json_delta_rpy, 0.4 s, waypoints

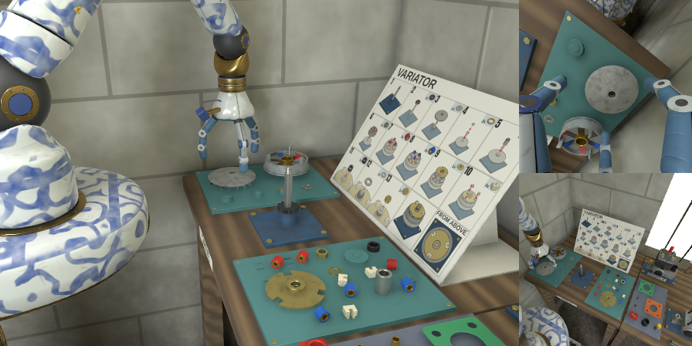R 438 274 876, 0 -1 -100, -5 100 0, 122, tips 0 -69 147, 60 35 146, -60 34 147. Base. Camera 205 -702 1265, 26 88 -40, 96 -29 0

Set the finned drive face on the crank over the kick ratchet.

{"arm": {"position": {"x": -3.1, "y": 12.8, "z": -18.5}, "rotation": {"roll": 0.3, "pitch": -0.1, "yaw": 0.1}, "thumb": {"thumb_x": 0.0, "thumb_y": 0.5, "thumb_z": 0.1}, "index": {"index_x": 0.0, "index_y": 0.2, "index_z": -0.1}, "middle": {"middle_x": -0.4, "middle_y": 0.1, "middle_z": -0.1}}, "base": {"forward": -0.1, "left": 0.0, "turn_left": 0.0}}
